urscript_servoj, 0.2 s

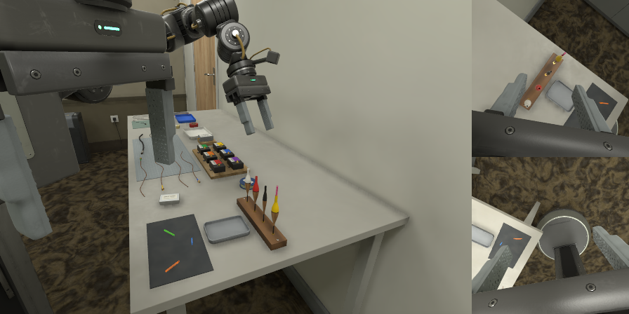R joints 150 -9 -132 96 -29 53 -157, 456 21 1094, 0 0 -100, 0 -100 0, 110. L joints -2 109 16 130 -60 12 124, 434 434 1028, 44 -20 -87, -32 -95 5, 62. Torso joints 651. Camera 622 -95 1187, -39 83 -39, 90 43 1
servoj([2.6102, -0.1593, -2.2984, 1.6720, -0.5029, 0.9314, -2.7429]) # right
rq_move(0) # right
servoj([-0.0407, 1.9108, 0.2847, 2.2617, -1.0434, 0.2024, 2.1635]) # left
rq_move(111) # left
set_torso([0.651])

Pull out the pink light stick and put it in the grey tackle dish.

servoj([2.6103, -0.1606, -2.2985, 1.6708, -0.5032, 0.9324, -2.7428]) # right
servoj([0.0199, 1.7039, 0.2154, 2.3176, -1.0411, 0.0411, 2.0069]) # left
rq_move(130) # left
